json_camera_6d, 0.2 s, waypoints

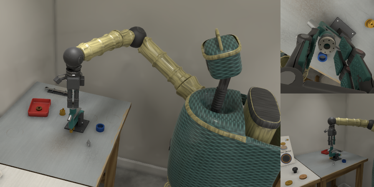R -314 36 1439, -13 83 54, -17 -55 82, 40. Camera 1033, 13 -83 -54
{"arm": {"position": [-0.314, 0.036, 1.439], "rotation": [-0.978, -0.014, -0.208, -0.166, -0.555, 0.815], "gripper": 0.040}}

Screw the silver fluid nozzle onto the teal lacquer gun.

{"arm": {"position": [-0.307, 0.025, 1.427], "rotation": [-0.977, -0.011, -0.211, -0.170, -0.554, 0.815], "gripper": 0.040}}
